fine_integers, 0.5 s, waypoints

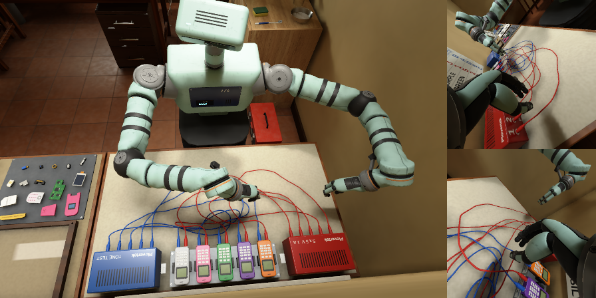R 488 75 140, 0 0 -100, 0 100 0, 18, tips 13 24 105, 20 55 105, 6 54 105. L 489 373 141, 0 0 -100, 1 100 0, 18, tips 13 -24 104, 20 -55 106, 5 -55 105. Base. Camera 740 -46 892, -51 8 -86, 9 100 4
48772,7503,13990,16,31403,-41,1847,1265,2375,10472,2043,5520,10541,569,5445,10516,48916,37285,14096,94,31409,-52,1828,1259,-2384,10420,2006,-5461,10551,543,-5485,10523,0,0,0

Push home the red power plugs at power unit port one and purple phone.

47725,1057,13814,2589,31298,-78,5408,1256,553,10477,2046,7267,10545,572,7343,10517,47861,36552,13886,-2342,31345,-71,5435,1251,-516,10423,2009,-7276,10555,546,-7304,10528,22,2,-1
